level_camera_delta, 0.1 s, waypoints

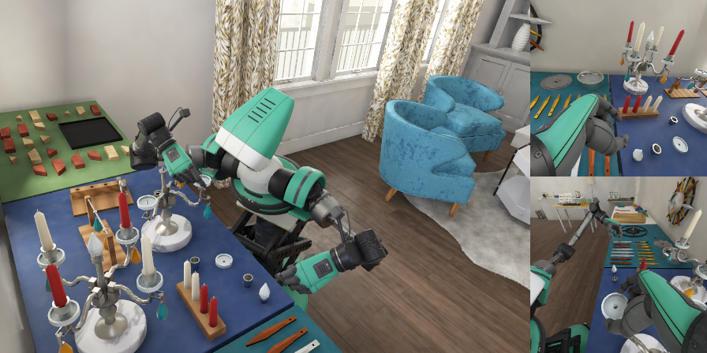R -143 628 973, 54 81 23, 36 2 -93, 34, tips 15 12 124, 15 77 125, 7 45 63, -10 42 56, -22 41 51. L 115 689 665, -49 72 49, 71 0 70, 14, tips 15 -26 124, 16 -68 126, 6 -43 74, -10 -40 66, -21 -39 59. Base. Camera 891, 5 52 85, 100 -9 0

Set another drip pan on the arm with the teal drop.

R499508499500501500485t501518498i502482497m500499500r500499501l501499501 L500501499500499500501t500500500i500500500m500500499r500500499l500500500 B500500500
